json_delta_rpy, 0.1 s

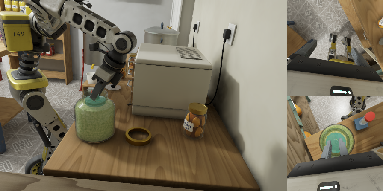R 62 -620 153, -29 35 -89, 77 64 0, 23. L 306 151 262, 0 0 -100, 0 -100 0, 110. Base. Camera -222 -1238 459, 57 72 -41, 80 -59 8

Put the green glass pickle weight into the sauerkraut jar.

{"right": {"position": {"x": -0.8, "y": -0.3, "z": -0.9}, "rotation": {"roll": -0.1, "pitch": 0.1, "yaw": -0.1}, "grip": 0.36}}
